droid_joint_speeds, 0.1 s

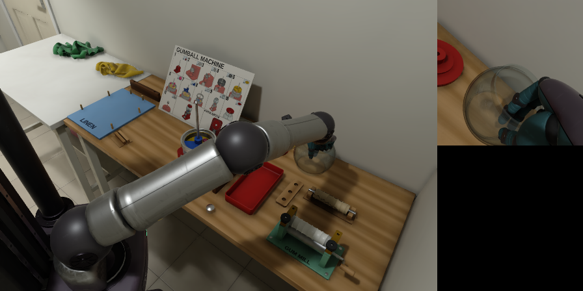R joints -8 66 32 52 -16 34 -24, 714 324 110, 0 0 -100, 66 75 0, 2, tips 15 38 124, 24 55 125, 6 54 125, -10 41 65, -21 39 59. Torso joints 686. Base. Camera 264 -356 823, 13 73 -67, 98 -18 0

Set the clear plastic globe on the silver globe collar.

[0.00, 0.00, 0.00, 0.00, 0.00, 0.00, 0.00, 1.00, 0.000, 0.000, 0.000, 0.000, 0.000, 0.000, 0.000, 0.000, 0.000, 0.000, 0.000, -0.010, 0.000, 0.000, 0.000, 0.000, 0.000, 0.000, 0.00]
